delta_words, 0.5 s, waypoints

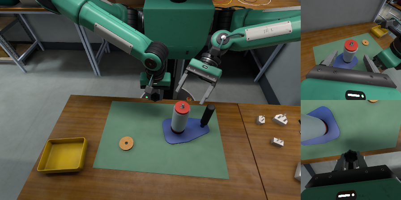R 6 522 427, 0 100 1, -100 -1 6, 37. L 129 440 364, -50 57 -65, -79 -1 61, 85. Base. Camera 621, -2 79 62, 100 3 0

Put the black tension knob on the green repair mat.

R left 1 down 53 away 2 cw 11 close 12 L right 0 tipaway 0 B500500500
